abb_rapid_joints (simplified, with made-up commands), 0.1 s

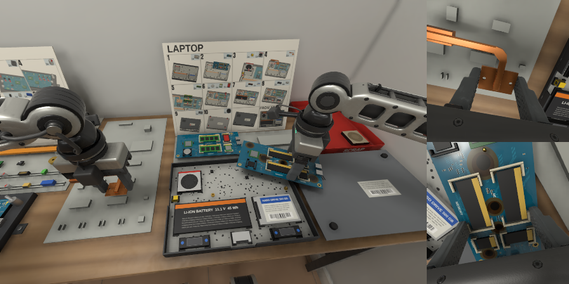R joints 68 61 -72 118 80 -93 -11, 382 -249 70, -1 0 -100, 91 -40 -1, 83. L joints 85 57 -91 127 -95 88 -110, 346 198 83, 0 0 -100, 1 -100 0, 48. Torso joints 366. Base. Head -6 46. Camera 120 -8 441, 69 -7 -72, -10 -100 0
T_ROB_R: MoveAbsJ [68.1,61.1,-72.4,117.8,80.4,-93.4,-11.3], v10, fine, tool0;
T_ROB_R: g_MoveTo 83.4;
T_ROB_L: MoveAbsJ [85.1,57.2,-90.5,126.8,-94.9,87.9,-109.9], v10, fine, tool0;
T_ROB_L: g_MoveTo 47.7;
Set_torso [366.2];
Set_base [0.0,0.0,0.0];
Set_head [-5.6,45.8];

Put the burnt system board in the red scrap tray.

T_ROB_R: MoveAbsJ [67.0,66.4,-71.1,116.7,81.2,-92.3,-8.0], v300, fine, tool0;
T_ROB_R: g_MoveTo 75.0;
T_ROB_L: MoveAbsJ [85.1,57.2,-90.5,126.9,-94.9,88.0,-109.8], v10, fine, tool0;
T_ROB_L: g_MoveTo 42.1;
Set_base [-0.2,0.0,0.0];
Set_head [-5.5,45.7];
